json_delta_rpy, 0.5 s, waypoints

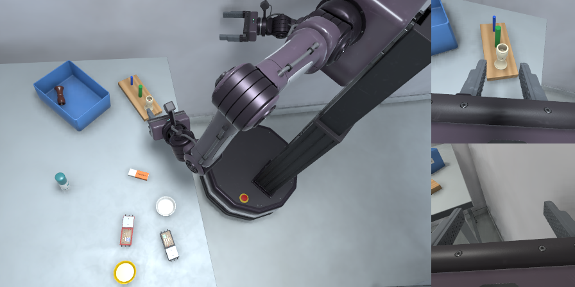R 419 9 118, 79 53 -30, 55 -84 -4, 110. L 325 448 117, 77 -36 -53, -42 -91 0, 44. Camera -1 858 1001, 13 -46 -88, -74 -64 22

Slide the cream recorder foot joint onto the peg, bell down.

{"right": {"position": {"x": 0.0, "y": 0.3, "z": -0.1}, "rotation": {"roll": 0.0, "pitch": -0.1, "yaw": 0.0}}, "left": {"position": {"x": 1.4, "y": 1.8, "z": 0.0}}}
